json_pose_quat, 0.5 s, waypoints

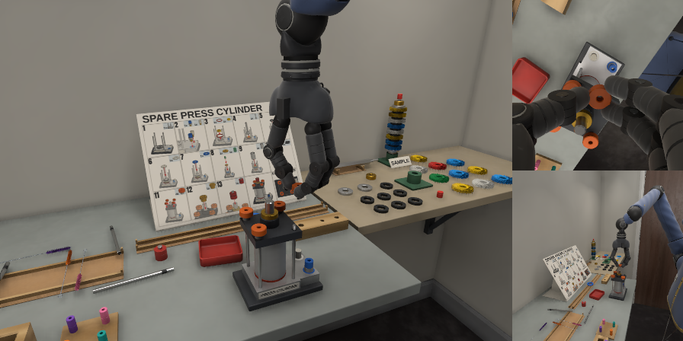R 523 36 1000, 0 0 -100, -92 -40 0, 12, tips 0 -19 175, 15 16 177, -15 15 177. Base. Camera 56 308 1234, 86 -36 -36, -39 -92 -2
{"arm": {"position": [0.523, 0.036, 1.000], "rotation": [0.001, 0.838, -0.546, -0.001], "gripper": 0.012, "thumb": [0.000, -0.019, 0.175], "index": [0.015, 0.016, 0.177], "middle": [-0.015, 0.015, 0.177]}, "base": [0.000, 0.000, 0.000]}

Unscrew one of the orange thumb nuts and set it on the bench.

{"arm": {"position": [0.583, -0.015, 0.955], "rotation": [-0.001, 0.976, -0.219, 0.000], "gripper": 0.000, "thumb": [0.000, -0.006, 0.170], "index": [0.015, 0.005, 0.173], "middle": [-0.015, 0.004, 0.173]}}
